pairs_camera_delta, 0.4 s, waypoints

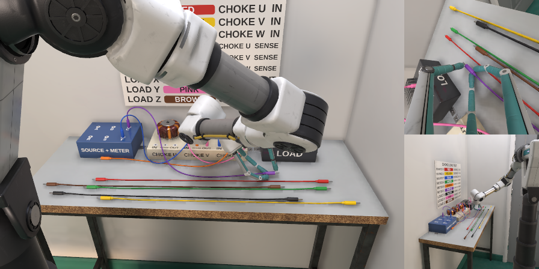R 207 122 981, 69 64 34, -73 58 36, 21, tips 0 -29 200, 10 6 198, -9 5 199. Base. Camera 616, -3 -87 -50

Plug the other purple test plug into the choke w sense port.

position x=-2 y=-1 z=+0 rotation rx=-0.2 ry=+4.1 rz=-7.3 grip=-2 thumb thumb_x=+0 thumb_y=+0 thumb_z=+0 index index_x=+0 index_y=-1 index_z=+1 middle middle_x=-1 middle_y=+0 middle_z=+1 | base forward=+0 left=+0 turn_left=+0.0
